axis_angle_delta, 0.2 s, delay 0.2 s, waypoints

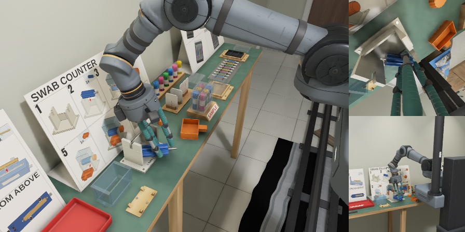R 577 51 47, -31 -13 -94, 19 -98 7, 42. Camera 250 584 636, 37 -70 -61, -89 -46 -1

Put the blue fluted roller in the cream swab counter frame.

position: -2.8 -0.3 0.0; rotation: 0.05 -0.04 1.00 12.8; gripper: 2.8
